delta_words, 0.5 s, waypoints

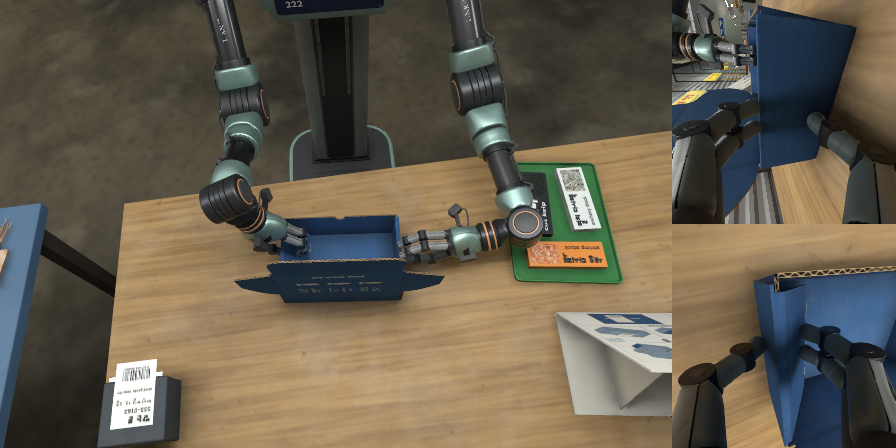R -145 870 371, 32 95 0, 95 -32 1, 30, tips 0 -25 145, 12 22 146, -12 22 146. L 103 863 351, -96 26 -11, 26 97 3, 44, tips 0 31 145, 12 -30 146, -12 -30 147. Base. Camera 922, -5 90 44, 100 5 0

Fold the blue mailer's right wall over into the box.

R left 4 down 24 near 1 tipleft 6 close 14t500508499i500494499m500495499 L right 1 down 8 away 1 tipaway 1 tipright 1 close 15i500514496m500513497 B500500500
